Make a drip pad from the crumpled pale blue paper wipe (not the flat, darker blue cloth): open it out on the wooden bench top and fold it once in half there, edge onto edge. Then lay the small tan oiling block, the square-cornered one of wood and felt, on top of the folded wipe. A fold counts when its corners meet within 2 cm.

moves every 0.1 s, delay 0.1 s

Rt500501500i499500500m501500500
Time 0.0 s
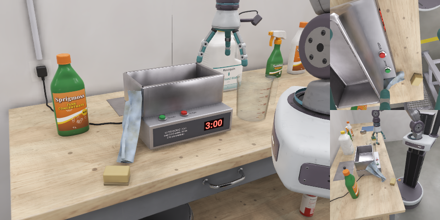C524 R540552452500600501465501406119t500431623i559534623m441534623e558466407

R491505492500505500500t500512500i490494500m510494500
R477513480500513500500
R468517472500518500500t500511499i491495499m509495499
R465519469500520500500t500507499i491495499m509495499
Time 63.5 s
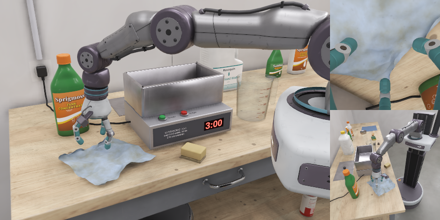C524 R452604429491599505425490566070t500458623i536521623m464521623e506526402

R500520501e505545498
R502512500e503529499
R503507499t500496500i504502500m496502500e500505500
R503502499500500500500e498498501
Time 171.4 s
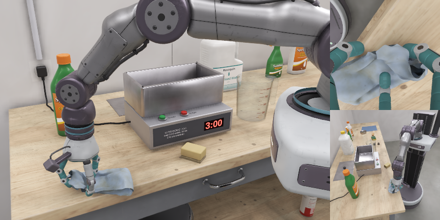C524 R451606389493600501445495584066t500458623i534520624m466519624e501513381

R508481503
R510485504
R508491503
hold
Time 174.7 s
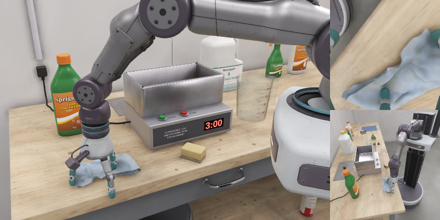C524 R459611396496600501441497580111t500438623i553531623m445532623e501515386

R501480500m499500500
R499477499
R496477499
R494480498
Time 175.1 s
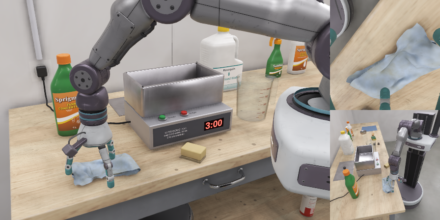C524 R458602396496600501440497580115t500436623i555532623m444532623e503507386

R494484498
hold
R500497500
hold
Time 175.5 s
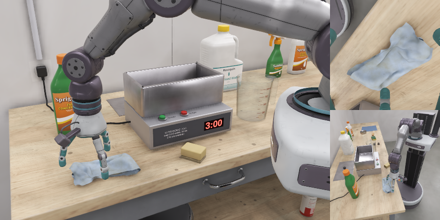C524 R456597395496600501440497580115t500436623i555532623m444532623e503506385

hold
R504502508500501500500t500506500i496497500m506497500
R507505515500502500500t500513500i490494500m511494500
R508506517m510494500
R507506515500501499500t500508500i491495500m510494500
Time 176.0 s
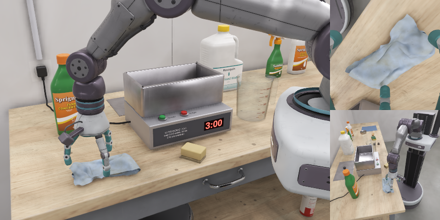C524 R458599400496600501442497581095t500446623i548527624m453527623e504507388

R507505513500501499500t500505500i491495500m511494500
R506505513500502500500t500504500i490495500m511494500
R506504512t500505500i491495500m510494500
R505503511500501500500t500507500i490494500m510494500
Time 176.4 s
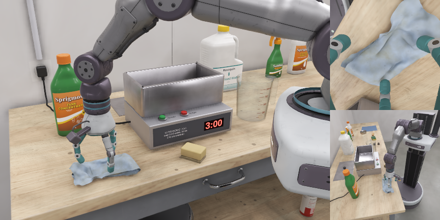C524 R460602405497600501443497582077t500451623i539522624m463521623e504508391

R505503510t500508500i490494500m510494500
R504503508500501500500t500508500i490494500m509495500
R504503507t500508500i495497500m504497500
R503502506t500512500i495497500m504498500
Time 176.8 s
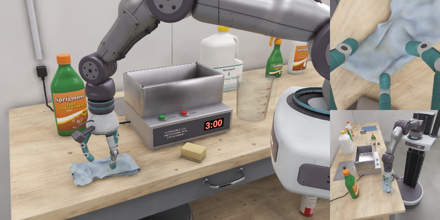C524 R461603408497600501444498583054t500460623i528516624m474515623e505509393

R503501505t500512500i496498500
R503501504t500507498i488493496m512493496
R502500503t500504500i498499500m501499500
R502500502
